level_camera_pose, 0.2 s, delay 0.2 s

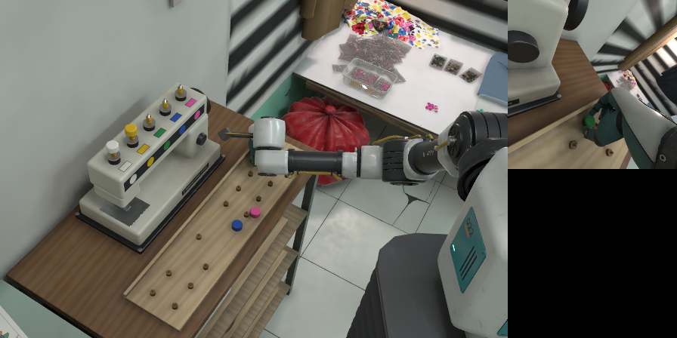R 88 1177 1086, 0 100 0, -4 0 100, 12, tips 15 27 124, 15 66 126, 6 43 74, -10 40 66, -21 39 59. Base. Camera 1207, 5 75 66, 100 -7 0
R522794521500600500496500600012t500500500i500500500m500500500r500500500l500500500 B500500500

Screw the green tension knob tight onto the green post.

R522795521500600500496500600000t501517495i502484495m500500497r500500497l500500497
